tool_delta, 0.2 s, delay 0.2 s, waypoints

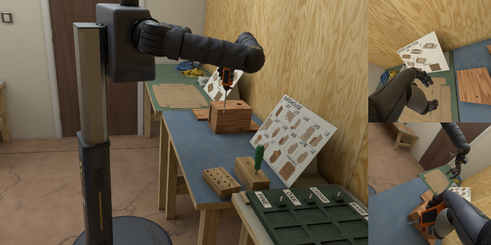R 219 386 1487, 4 100 4, -51 -1 86, 33, tips -4 19 122, 22 63 124, 6 71 124, -12 78 122, -28 68 109. L 97 437 1921, -6 100 -3, -74 -6 -67, 40, tips 15 -19 124, 24 -74 125, 7 -75 126, -10 -40 66, -22 -39 59. Base. Camera 723, 2 39 92, 100 -6 0

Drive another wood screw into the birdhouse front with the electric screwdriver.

R469539489500499503486t509537489i499486495m498490497r500496500l500500500 L500500500502501500501t500500500i500500500m500500500r500500500l500500500 B500500499
